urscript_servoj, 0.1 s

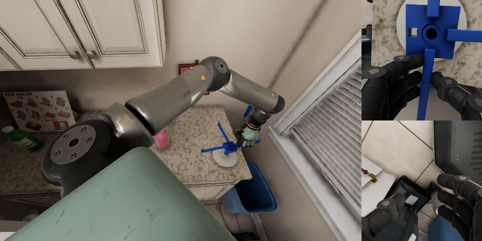R joints 12 29 -122 49 4 -17 27, 60 -327 558, -1 0 -100, 0 100 0, 40, tips 0 -30 145, 23 28 146, 0 28 146, -23 28 146. L joints 98 4 -128 64 -61 29 27, 606 64 1060, -10 -2 -99, 58 81 -8, 7, tips 0 19 145, 23 -6 146, 0 -6 146, -23 -7 146. Torso joints 939. Base. Head 45 48. Camera 111 54 1664, 47 47 -74, 70 -71 0
servoj([0.2070, 0.5144, -2.1374, 0.8502, 0.0781, -0.3024, 0.4631]) # right
rq_move(175) # right
set_thumb([0.000, -0.030, 0.145]) # right
set_index([0.023, 0.028, 0.146]) # right
set_middle([0.000, 0.028, 0.146]) # right
set_ring([-0.023, 0.028, 0.146]) # right
servoj([1.7142, 0.0655, -2.2263, 1.1143, -1.0597, 0.5023, 0.4704]) # left
rq_move(240) # left
set_thumb([0.000, 0.019, 0.145]) # left
set_index([0.023, -0.006, 0.146]) # left
set_middle([0.000, -0.006, 0.146]) # left
set_ring([-0.023, -0.007, 0.146]) # left
set_torso([0.939])
set_base([0.000, 0.000, 0.0000])
set_head([0.7798, 0.8382])

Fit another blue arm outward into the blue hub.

rq_move(174) # right
servoj([1.7229, 0.0496, -2.2421, 1.1217, -1.0512, 0.5122, 0.4115]) # left
rq_move(255) # left
set_thumb([0.000, 0.011, 0.142]) # left
set_index([0.023, -0.002, 0.145]) # left
set_middle([0.000, 0.000, 0.143]) # left
set_ring([-0.023, -0.003, 0.144]) # left
set_base([0.000, 0.000, -0.0007])
set_head([0.7783, 0.8381])
